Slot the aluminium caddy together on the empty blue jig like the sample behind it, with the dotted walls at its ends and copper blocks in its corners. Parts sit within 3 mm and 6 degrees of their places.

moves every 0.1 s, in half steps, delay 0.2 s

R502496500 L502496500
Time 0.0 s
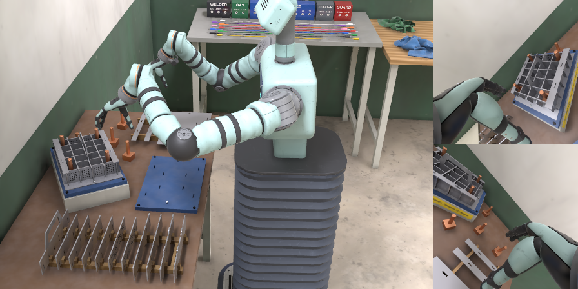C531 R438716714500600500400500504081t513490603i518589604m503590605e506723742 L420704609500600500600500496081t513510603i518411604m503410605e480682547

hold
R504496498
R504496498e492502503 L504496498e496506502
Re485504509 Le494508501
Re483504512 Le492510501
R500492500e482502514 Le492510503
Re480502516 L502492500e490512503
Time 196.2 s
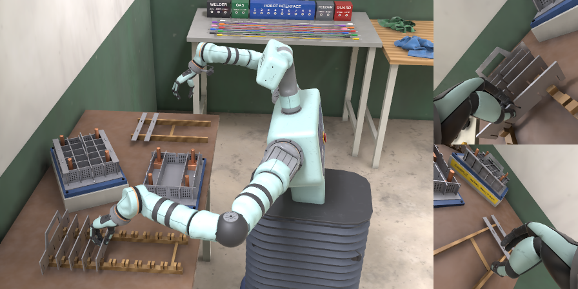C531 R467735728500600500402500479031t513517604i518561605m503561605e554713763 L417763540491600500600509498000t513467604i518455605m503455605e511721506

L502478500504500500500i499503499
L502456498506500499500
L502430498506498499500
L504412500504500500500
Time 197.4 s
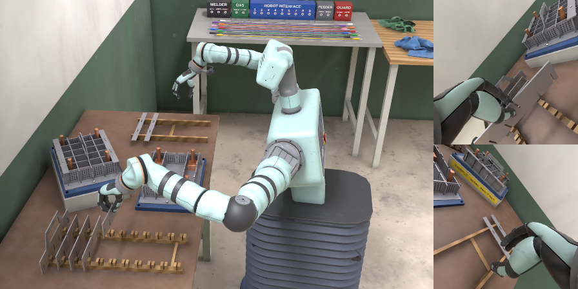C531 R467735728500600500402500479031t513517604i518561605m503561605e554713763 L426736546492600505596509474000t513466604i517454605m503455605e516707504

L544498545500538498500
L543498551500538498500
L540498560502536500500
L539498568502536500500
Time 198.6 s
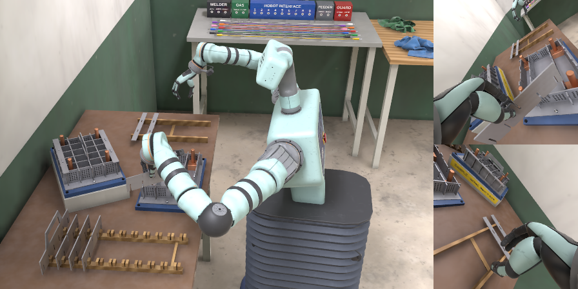C531 R467735728500600500402500479031t513517604i518561605m503561605e554713763 L449736594500600509547508412000t512467605i518455606m503455606e501718512

L523496605502530500500
L523496605500530500500
L522496603500530500500e444520593
L522496603502530498500
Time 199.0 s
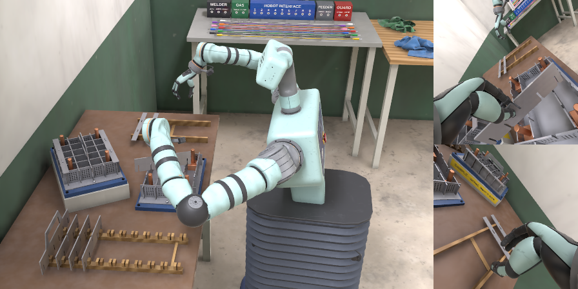C531 R467735728500600500402500479031t513517604i518561605m503561605e554713763 L453736617502600509525508403000t512467605i518455606m503455606e486722527

L522496603502530498500
L522500597502530500500
L518522574502522500500
L511542545502514500500
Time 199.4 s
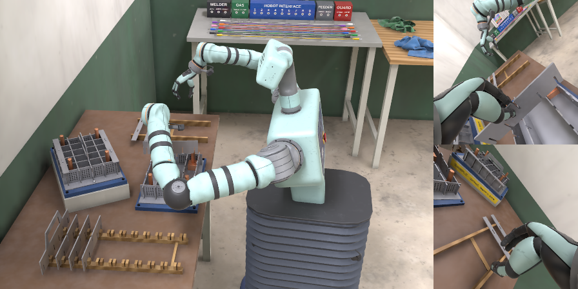C531 R467735728500600500402500479031t513517604i518561605m503561605e554713763 L458736640505600507502507400000t512467605i518455606m503455606e475724548

L504546519
L502538502
L502522496
hold
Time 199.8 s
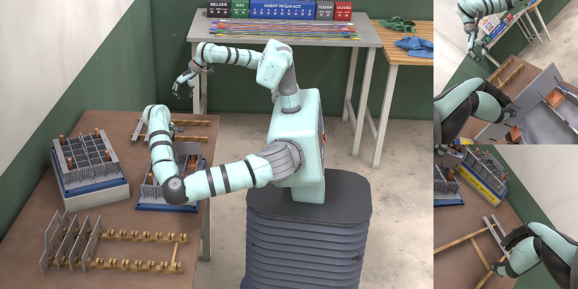C531 R467735728500600500402500479031t513517604i518561605m503561605e554713763 L459745649506600507492508401000t512467605i518455606m503455606e473729558

hold
hold
hold
hold
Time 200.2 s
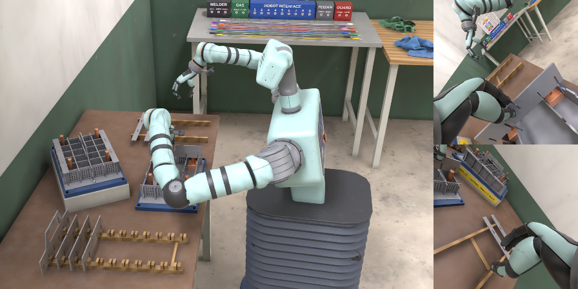C531 R467735728500600500402500479031t513517604i518561605m503561605e554713763 L460747649505600507493508401000t512467605i518455606m503455606e473732558

L501498494
hold
hold
hold
L502500498504502500500
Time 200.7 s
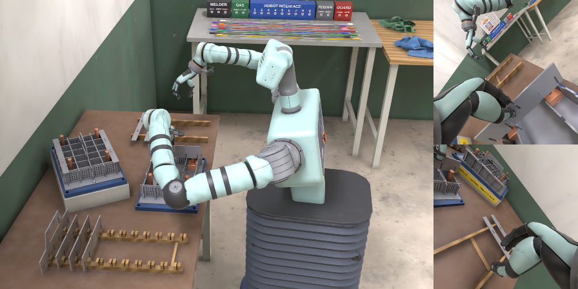C531 R467735728500600500402500479031t513517604i518561605m503561605e554713763 L459747648506600508493508401000t512467605i518455606m503455606e474732558

L502506496508502499500
L500514496508502497500
L500518496506502499500
L502524498
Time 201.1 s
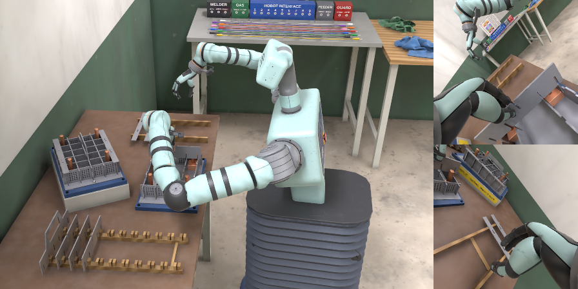C531 R467735728500600500402500479031t513517604i518561605m503561605e554713763 L459748648506599510492511401000t512467605i518455606m503455606e474734557

L502528498
L502528498
L502522498
L502512498
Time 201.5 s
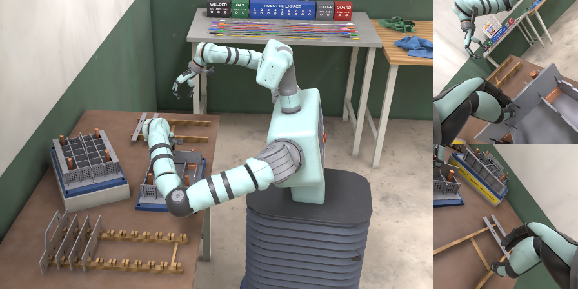C531 R467735728500600500402500479031t513517604i518561605m503561605e554713763 L459754648507599513491513401000t512467605i518455606m503455606e476739556

hold
hold
hold
L502506496
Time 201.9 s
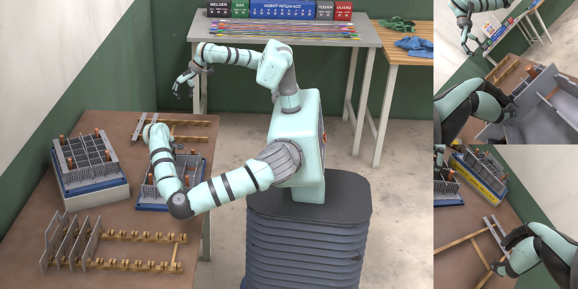C531 R467735728500600500402500479031t513517604i518561605m503561605e554713763 L459757648507599513491513401000t512467605i518455606m503455606e477741556

L502516496
L502520496
L502518498
Lt501494498i500505497m501503498
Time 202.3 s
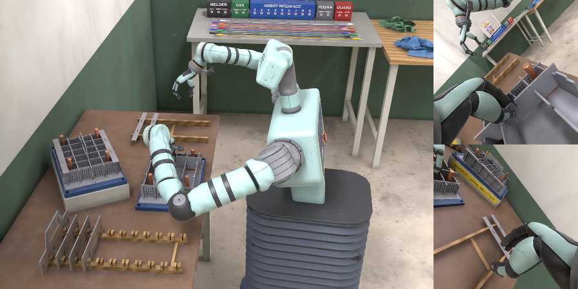C531 R467735728500600500402500479031t513517604i518561605m503561605e554713763 L459759648507599513491513401000t512467605i518455606m503455606e477742556

Lt501495498i500504498
Lt500498500i500501500m500501500
Lt499500500i500499501m499499501
Lt500501500i500498500m499498500
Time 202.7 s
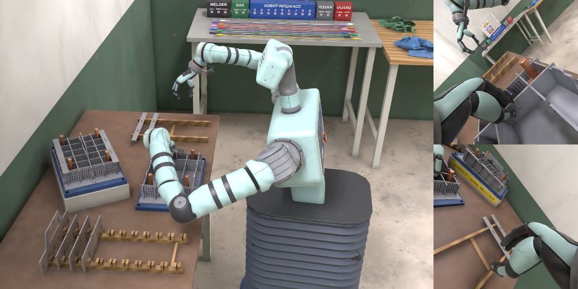C531 R467735728500600500402500479031t513517604i518561605m503561605e554713763 L459762648507599513491513401000t512467605i518455605m504455606e478744556

Lt500502500i500498500m500498500
Lt500502500i500497500m500497500
Lt500505500i500495500m500494500
Lt501505500i500495500
Lm500496499
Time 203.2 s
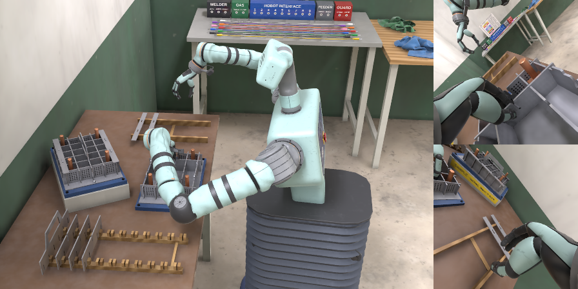C531 R467735728500600500402500479031t513517604i518561605m503561605e554713763 L460762648507599513491513401004t512469605i518452606m503452606e478744556

hold
hold
Lm501500500
hold
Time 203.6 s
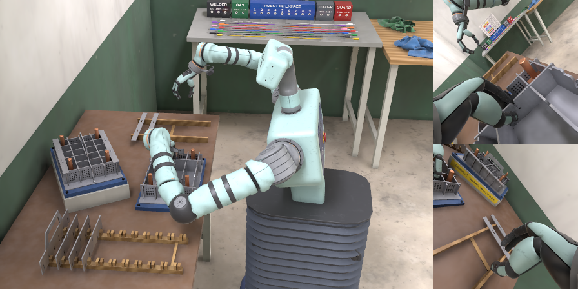C531 R467735728500600500402500479031t513517604i518561605m503561605e554713763 L460762648507599513491513401014t513474605i518447606m503447605e478744556

hold
L502478498e495494508
L500456496e489480507
L501432494e483460504
L497420488498496500500e484450498
L484440460498484500500
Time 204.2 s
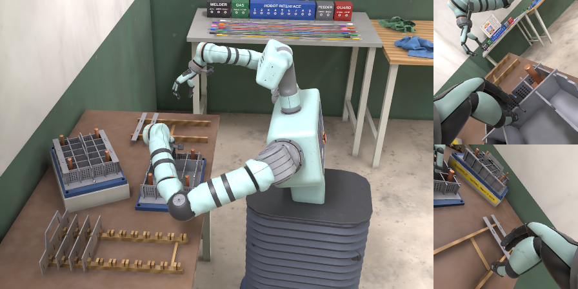C531 R467735728500600500402500479031t513517604i518561605m503561605e554713763 L459756648507599513491513401014t513474605i518447606m504447605e477742556

L471468433500470500500
L464486418498464500500
L462494416498464500500
L462498418498466502500
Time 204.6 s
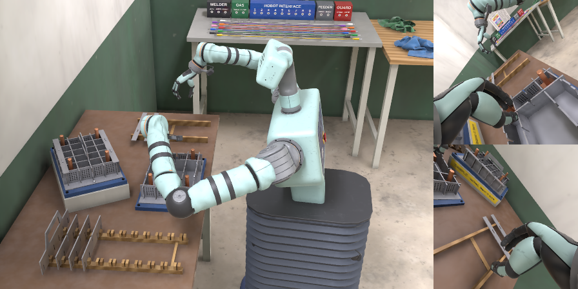C531 R467735728500600500402500479031t513517604i518561605m503561605e554713763 L455745638505599513507512401014t513474605i518447606m504447605e476733549

L464498418498464502500
L464498420498464500500
L464498418498464500500
L462498418498464500500e531490455
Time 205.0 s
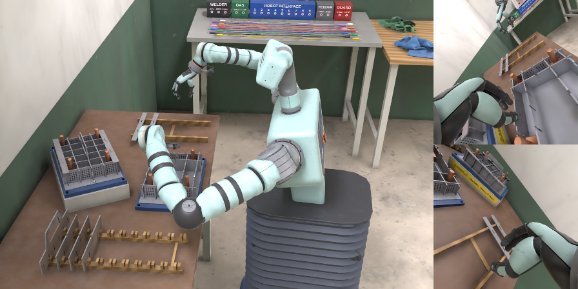C531 R467735728500600500402500479031t513517604i518561605m503561605e554713763 L446745620501599512534511407014t513474605i518447606m504447605e483731534

L462498418496464500500e530490461
L462496420496464500500
L464496420498464502500
L464498420498464502500
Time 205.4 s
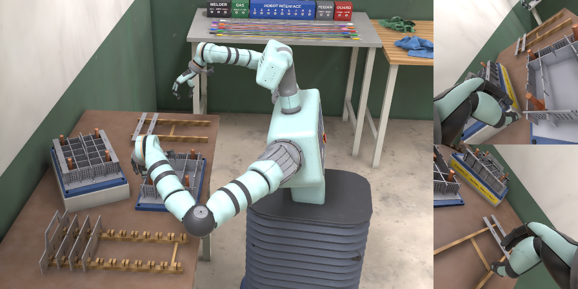C531 R467735728500600500402500479031t513517604i518561605m503561605e554713763 L437745602498599511558510419014t513474605i518447606m504447605e491728523

L464498420498464500500
L464496420498464500500
L464496420496464502500
L464498420496464502500
